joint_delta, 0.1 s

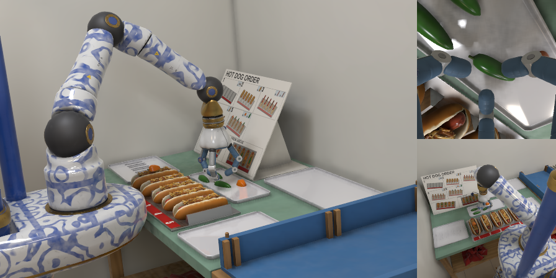R joints -53 47 -48 106 45 49 52, 496 129 27, 0 -2 -100, 34 -94 2, 35, tips 0 -26 133, 22 13 132, -22 13 132. Torso joints 548. Base. Camera -301 -1544 609, 41 88 -24, 89 -44 -9

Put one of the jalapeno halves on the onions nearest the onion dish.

R507509511502510487493499t500500500i499500500m500501500 B500500500
